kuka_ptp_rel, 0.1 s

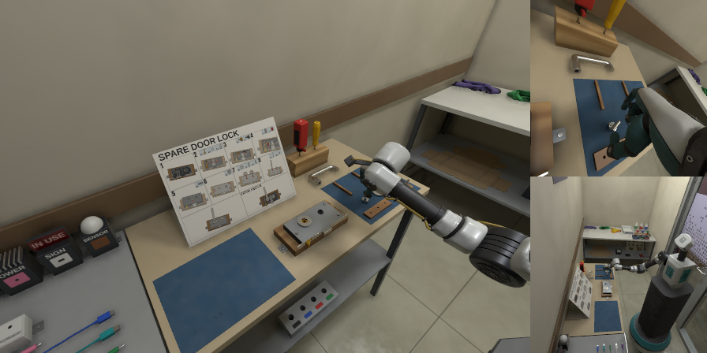R joints 22 30 87 0 -85 53, 501 -504 867, 0 1 -100, 54 -84 -1, 30, tips 16 16 108, 16 78 108, 6 44 74, -10 40 66, -22 39 59. Torso joints 338. Base. Camera 320 224 1452, 52 -60 -61, -77 -64 -3

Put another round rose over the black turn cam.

PTP_REL {A1 -0.02, A2 1.79, A3 -2.21, A4 0.54, A5 0.38, A6 2.85}
GRIP(30.5)
